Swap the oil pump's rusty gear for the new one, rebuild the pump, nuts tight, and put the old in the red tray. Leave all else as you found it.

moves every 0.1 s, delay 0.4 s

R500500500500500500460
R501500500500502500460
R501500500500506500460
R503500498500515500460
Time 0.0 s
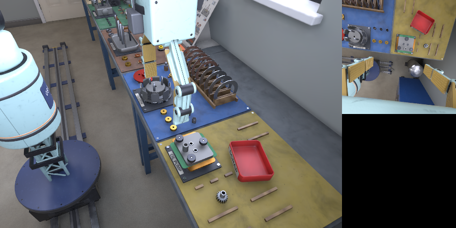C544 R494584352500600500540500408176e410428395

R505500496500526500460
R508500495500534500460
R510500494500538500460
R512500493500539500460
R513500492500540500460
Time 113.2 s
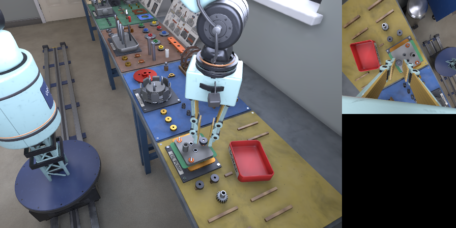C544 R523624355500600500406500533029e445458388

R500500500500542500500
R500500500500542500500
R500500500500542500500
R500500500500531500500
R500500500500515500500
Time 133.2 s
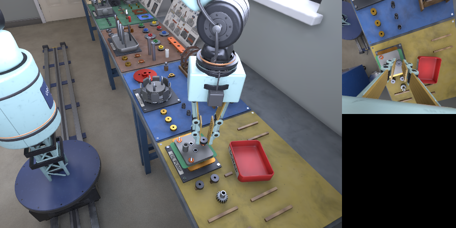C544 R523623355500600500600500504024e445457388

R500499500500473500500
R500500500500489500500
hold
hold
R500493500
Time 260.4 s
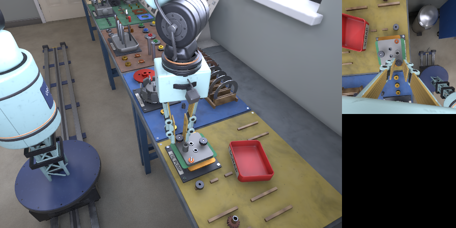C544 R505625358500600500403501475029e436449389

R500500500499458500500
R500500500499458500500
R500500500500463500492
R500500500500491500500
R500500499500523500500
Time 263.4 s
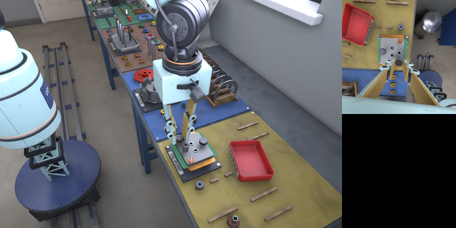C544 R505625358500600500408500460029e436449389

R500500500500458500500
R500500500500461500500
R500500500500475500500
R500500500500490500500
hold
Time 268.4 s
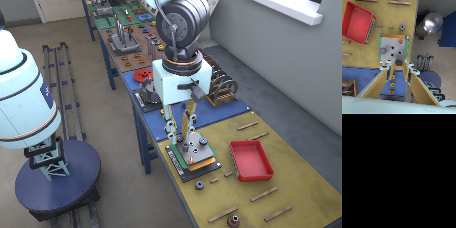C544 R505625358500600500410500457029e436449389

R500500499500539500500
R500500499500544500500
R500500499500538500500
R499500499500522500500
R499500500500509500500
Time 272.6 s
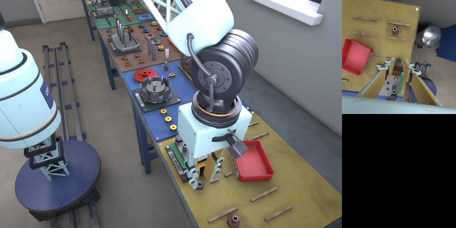C544 R519631326499600501409499460035e444467369

R500503500
R500506499
R500509500
R500510500
R500509500
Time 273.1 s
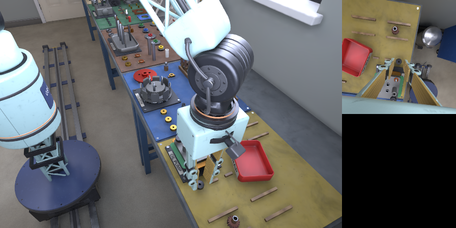C544 R519632326500600500409500460035e444467370

R500508500
hold
hold
hold
R500500500500500500485
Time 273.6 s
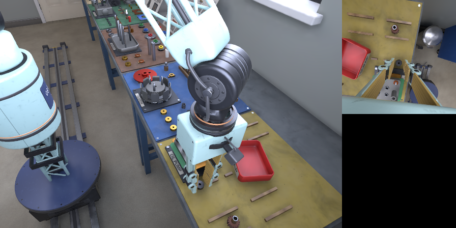C544 R519636326500600500409500460035e446469369

hold
hold
hold
hold
R500500500500500500495
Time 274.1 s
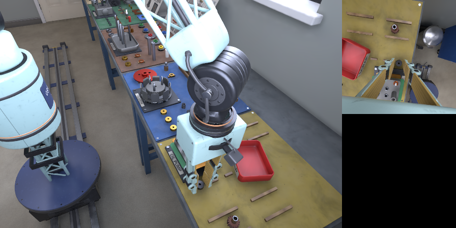C544 R519637326500600500409500460029e446470368

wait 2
R500493500
R500484500
R500469500
R500461500
R499457501500498500500
R499462504500493501500
R497474509500482501500
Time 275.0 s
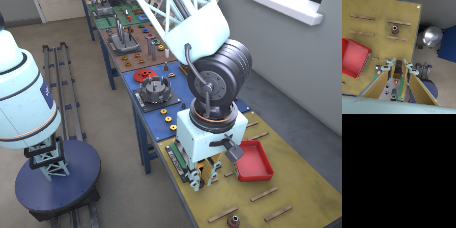C544 R519633326500600500409500460023e445468369

R495487515500470501500
R492496519501461500500
R491499521501458501500
R491500521500458501500
R493500519500461501500
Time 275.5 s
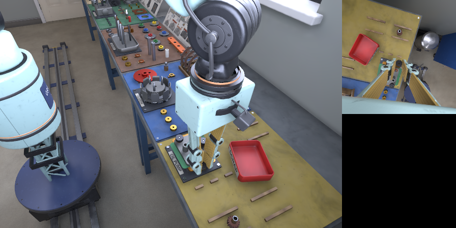C544 R518615328500600499417500444023e438457374

R494504515501471501500
R496509508501483500500
R498513503501493500500
R500513501
R500509500
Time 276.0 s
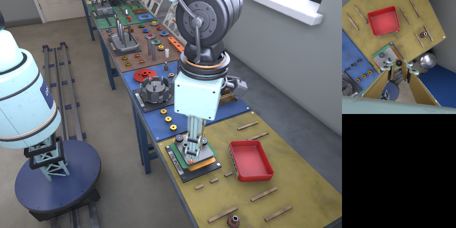C544 R514615338500600499474499403023e436452380

R500504500500500500500
hold
hold
hold
R500501500
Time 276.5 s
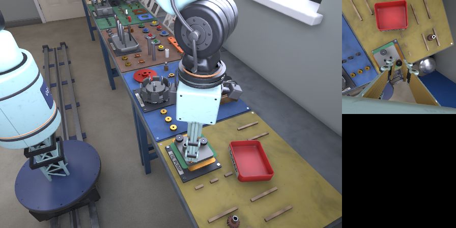C544 R513620340500600500484500401023e437454380

R500503500
R500505500
R501505500
R501505500
R500505500
R500505500
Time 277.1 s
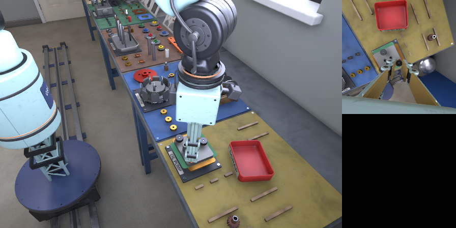C544 R513621340500600500484500401023e438454380

R500505500
hold
R500500500
hold
hold
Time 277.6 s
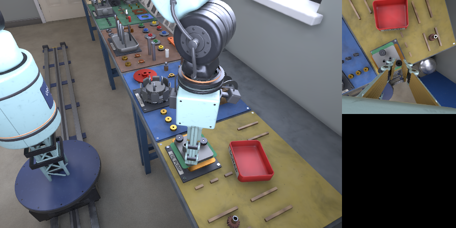C544 R513624340500600500484500401023e439456379

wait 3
R500500500500503500500
R500500500500517500500
R500500500500532500500
R499500500500540500500
R499500500500541500500
R499500500500542500500
R500500500500542501500
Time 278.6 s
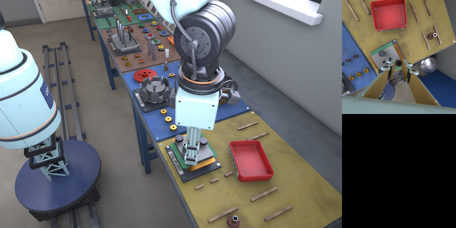C544 R513624340500600500475500403023e439456379

R500500500501542501500
R500500500501542500500
R499500500500542499500
R499500500499542500500
R500500500500542500500
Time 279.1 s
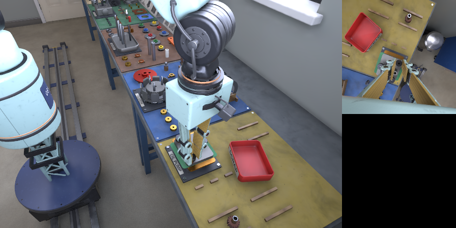C544 R513624340500600500416500445023e439456379

R500500500501542500500
R500500500500542500500
R500500500500537501510
R500500500500509500505
R500500500500478500500
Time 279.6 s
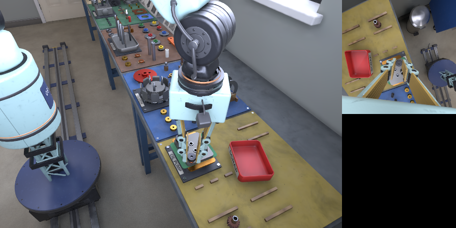C544 R513624340500600500402500518023e439456379

R500500500500460500500
R501500499500457500500
R500500499500457500500
R500500500500457500500
R500500500500457500500
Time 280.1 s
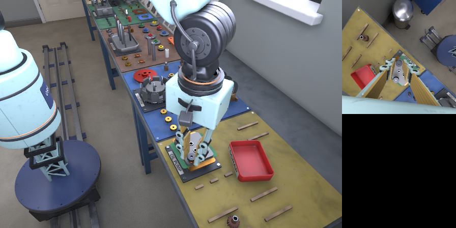C544 R513624340500600500412500547029e439456379

R500500500500458500500
R500500500500458500500
R500500500500458500500
R500500500500458500500
R500500500500458500500
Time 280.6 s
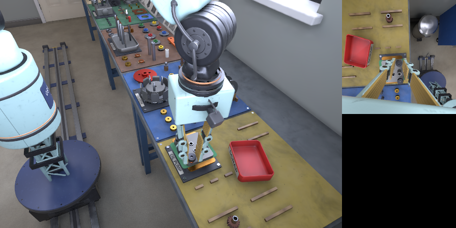C544 R513624340500600500404500472029e439456379

R500500500500457500500
R500500500500457500500
R500500500500476500492
R500500501500509500500
R500500501500534500500
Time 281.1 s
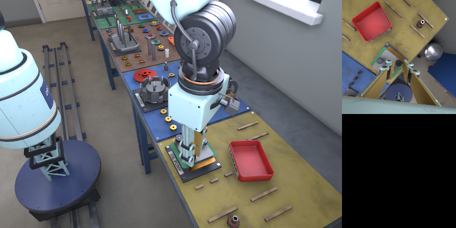C544 R513624340500600500450500413029e439456379

R500500501500542500500
R500500500500543500494
R500500500500543500500
R500500500500543500500
R500500500500543500500
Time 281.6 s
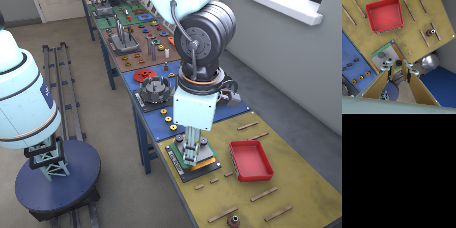C544 R513624340500600500464500407024e439456379

R500500500500542500500
R500500500500542500500
R500500500500543500500
R500500500500543500500
R500500500500542500500
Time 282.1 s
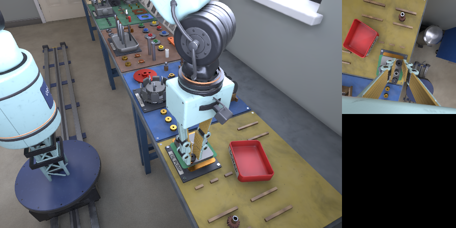C544 R513624340500600500409500458024e439456379

R500500500500542500500
R500500500501537500510
R500500500501509500505
R500500499500477500500
R500500499500460500500
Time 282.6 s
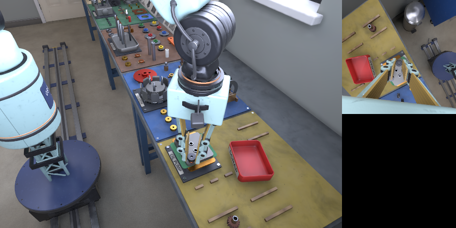C544 R513624340500600500405500533024e439456379

R500500499500457500500
R500500500500457500500
R500500500500457500500
R500500500500457500500
R500500500500458500500
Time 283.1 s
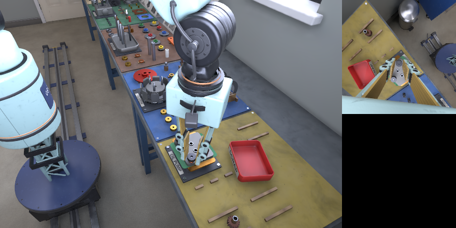C544 R513624340500600500405500533029e439456379

R500500500500458500500
R500500500499458500500
R500500500500457500500
R500500501500457500500
R500500499500458500500
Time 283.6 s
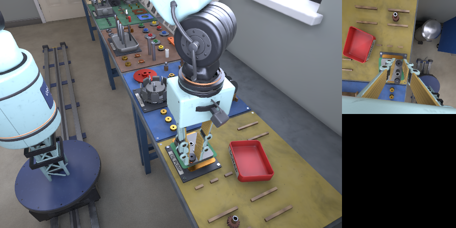C544 R513624340500600500409500458029e439456379

R500500500500458500500
R500500500500476500491
R500501501500508500500
R500500501500533500500
R500500501500543500500
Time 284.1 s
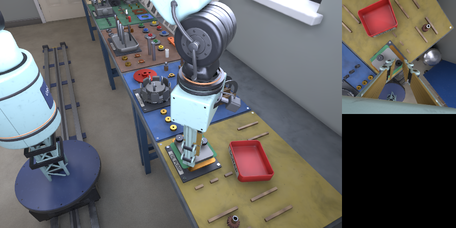C544 R513624340500600500464500407029e439456379

R500500500500543500500
R500500500500543500500
R500500500500543500494
R500500500500543500500
R500500500500542500500
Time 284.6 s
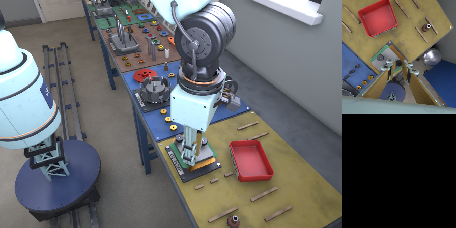C544 R513624340500600500450500413024e439456379

R500500500500542500500
R500500500500542500500
R500500500500542500500
R500500500500542500500
R500500500500543500500
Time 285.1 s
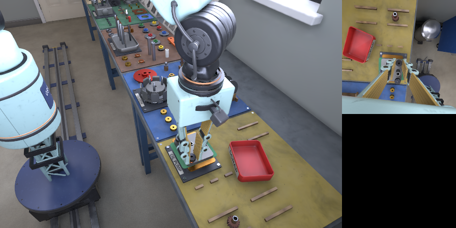C544 R513624340500600500404500473024e439456379

R500500500500537500510
R500500500500509500504
R500500499500477500500
R500500499500460500500
R500500499500457500500
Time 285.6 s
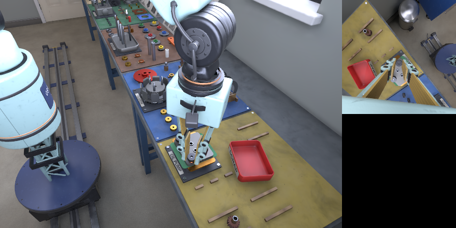C544 R513624340500600500411500546024e439456379

R500500500500457500500
R500500500500457500500
R500500500500457500500
R500500500500457500500
R500500500500458500500
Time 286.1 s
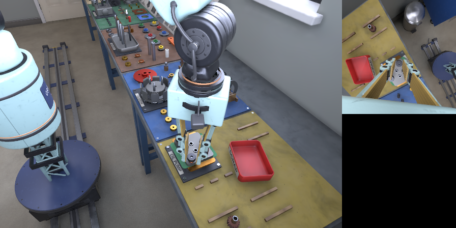C544 R513624339500600500402500518028e439456379

R500500500500458500500
R500500500500458500500
R500500500500457500500
R500500500500457500500
R500500500500458500500
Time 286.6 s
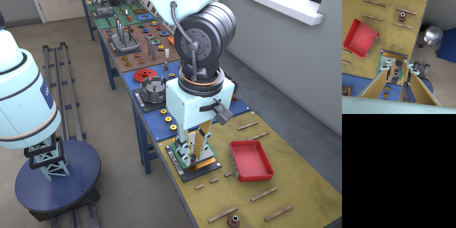C544 R513624340500600500417500444028e439456379

R500500500500467500500
R500500500500483500500
hold
hold
R500500500500518500492
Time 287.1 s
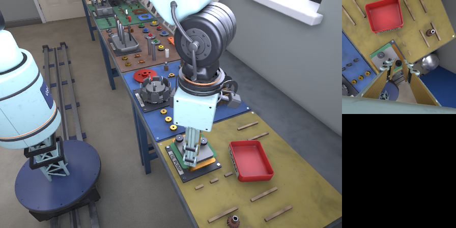C544 R513624340500600500478500402028e439456379

R500500501500534500500
R499500501500543500500
R499500500500543500500
R499500500500543500500
R500500500500542501495
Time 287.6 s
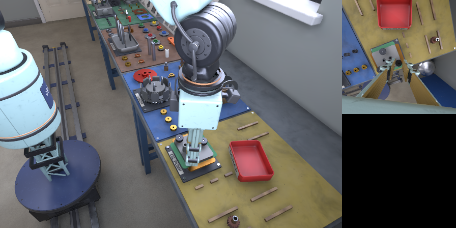C544 R513624340500600500486500401028e439456379

R500500500500543501500
R500500500500543500500
R499500500500542499500
R499500500500542500500
R500500500501542501500
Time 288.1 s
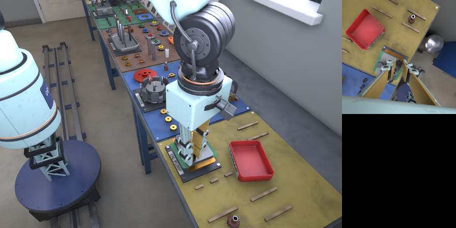C544 R513624340500600500421500439023e439456379

R500500500500543500500
R500500500500543500500
R500500500500542500500
R500500500500524500510
R500500500500492500505
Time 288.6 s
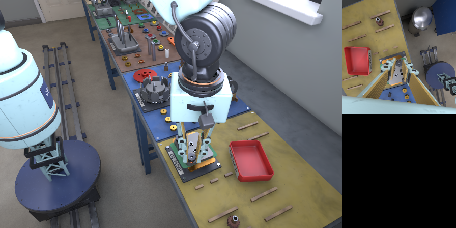C544 R513624340500600500401499510023e439457379

R500500499500467500500
R500500499500458500500
R500500500500457500500
R500500500500457500500
R500500500500457500500
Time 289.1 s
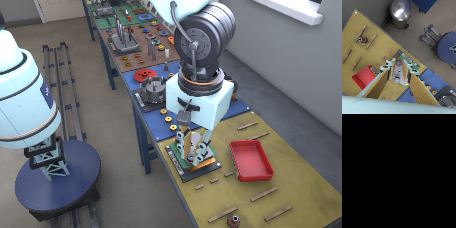C544 R513624340500600500415500553031e439456379

R500500500500457500500
R500500500500458500500
R500500500500458500500
R500499500500457500500
R500500500500457500500
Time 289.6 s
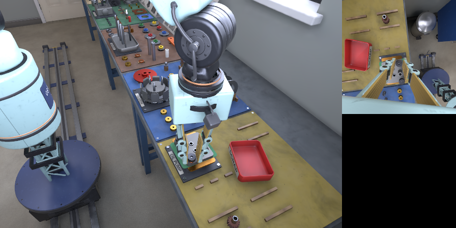C544 R513624339500600500402500480029e439456379

R500500500500458500500
R500500500500458500500
R500500500500463500492
R500501500500491500500
R500500501500523500500
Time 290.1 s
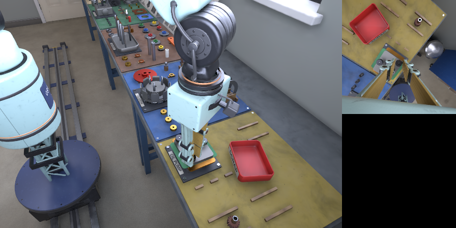C544 R513624340500600500444500417029e439456379

R499500500500540500495
R499500500500543500500
R499500500500543500500
R499500500500543501500
R500500500500543501500
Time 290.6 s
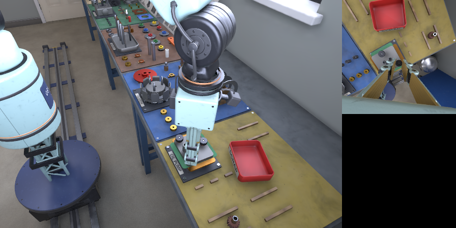C544 R513624340500600500471500404024e439456379

R499500500500543500500
R499500500500543500500
R499500500500542500500
R500500500500542500500
R500500500500543500500
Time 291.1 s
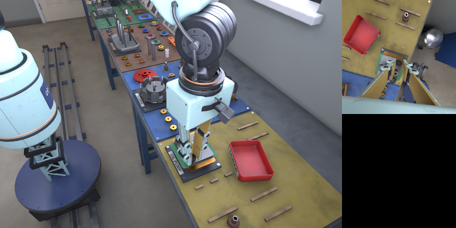C544 R513624340499600500413500451023e440457379

R500500500500543500500
R500500500500542500500
R500500500500524500510
R500500500500492500505
R500500499500467500500
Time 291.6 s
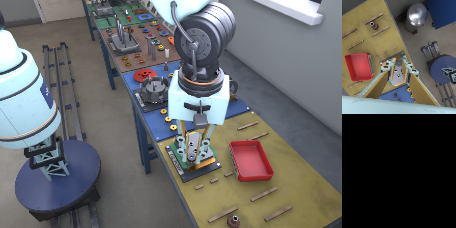C544 R513624340500600500403500526023e439456379

R500500499500457500500
R500500500500456500500
R500500500500457500500
R500500500500458500500
R500500500500458500500
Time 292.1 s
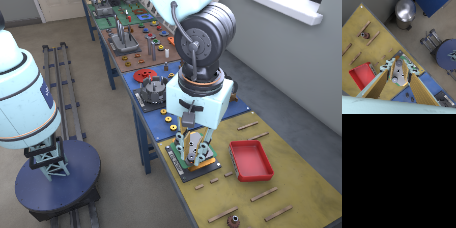C544 R513624340500600500409500540029e439456379

R500500500500458500500
R500500500500458500500
R500500500500457500500
R500500500500457500500
R500500500500458500500
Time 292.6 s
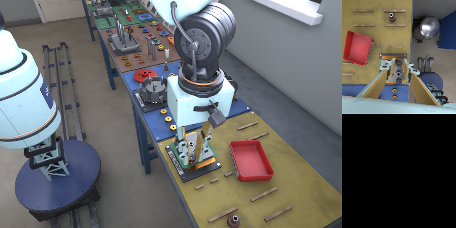C544 R513624340500600500406500465029e439456379

R500500500500458500500
R500500500500463500492
R500500500500491500500
R500500501500523500500
R500500500500540500494
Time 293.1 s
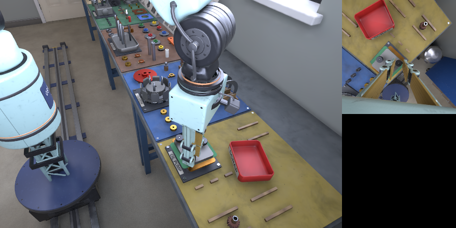C544 R513624340500600500457500410029e439456379

R500500500500543500500
R499500500500543501500
R499500500500543501500
R500500500500543500500
R499500500500543500500
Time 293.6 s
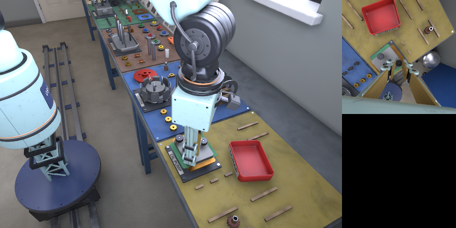C544 R513624340500600500457500410024e439456379

R500500500500542500500
R500500500500542500500
R500500500500542500500
R500500500500543500500
R500500500500543500500
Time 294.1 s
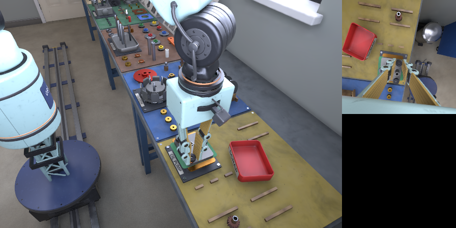C544 R513624340500600500406500466024e439456379

R500500500500543500500
R500500500500524500510
R500500500500491500505
R500500499500466500500
R500500499500458500500
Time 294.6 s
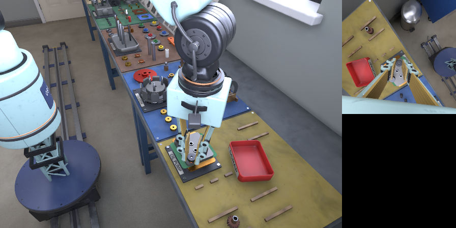C544 R513624340500600500408500540024e439456379

R500500500500457500500
R500500500500457500500
R500500500500457500500
R500500500500458500500
R500500500500458500500
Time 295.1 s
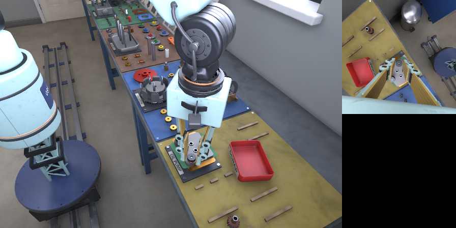C544 R513624339500600500403500525029e439456379

R500500500500458500500
R500500500500458500500
R500500500500457500500
R500500500500457500500
R500500500500458500500
